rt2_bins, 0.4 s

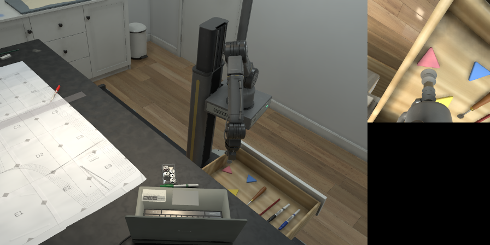R 230 -433 59, -4 6 -100, 82 57 0, 40. Base. Camera 639 -1488 1143, -42 66 -62, 82 57 5

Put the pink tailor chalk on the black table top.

0 128 127 93 128 128 128 255 128 128 128
